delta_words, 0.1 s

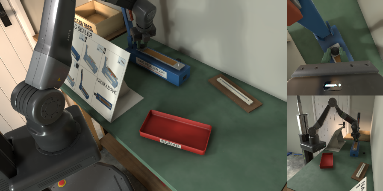R -56 634 986, -14 94 31, 92 0 39, 27. Base. Camera 736, -5 71 70, 100 7 0

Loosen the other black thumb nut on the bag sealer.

R away 1 ccw 29 close 7 B500500500
